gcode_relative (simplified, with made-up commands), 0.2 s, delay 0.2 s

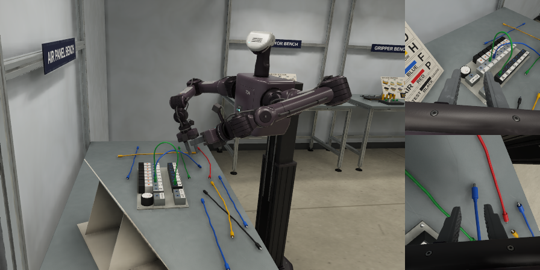R 302 -216 98, -30 23 -93, -70 61 38, 33. L 498 310 346, 44 -76 -47, -87 -50 0, 33. Base. Camera 947 1416 742, -37 -88 -30, -93 38 5

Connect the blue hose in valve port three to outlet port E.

T1 G91 G1 X-0.8 Y-0.7 Z-0.8 A-0.2 B0.0 C-0.1 S32.9
T2 G91 G1 X-0.1 Y-0.5 Z0.2
